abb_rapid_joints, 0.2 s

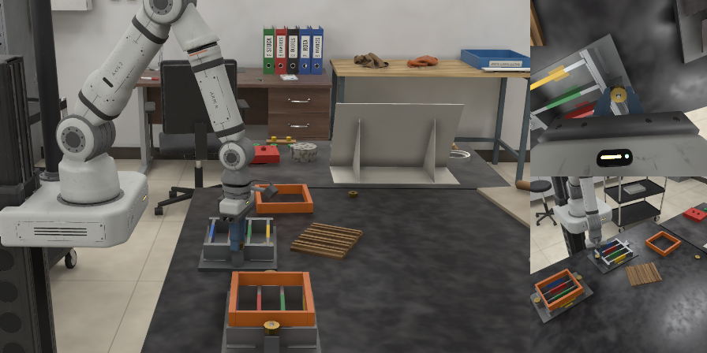R joints 16 31 130 0 19 2, 438 -105 66, 0 0 -100, -30 -95 0, 27. Torso joints 534. Base. Camera 543 -1612 719, -3 95 -31, 100 3 1
MoveAbsJ [15.6,30.9,130.4,0.3,18.7,1.8], vmax, fine, tool0;
g_MoveTo 27.1;
Set_torso [534.0];
Set_base [0.0,0.0,0.0];

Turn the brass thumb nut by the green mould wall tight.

MoveAbsJ [15.6,31.0,130.4,0.4,18.7,5.1], vmax, fine, tool0;
g_MoveTo 0.0;
Set_base [0.1,0.0,0.0];
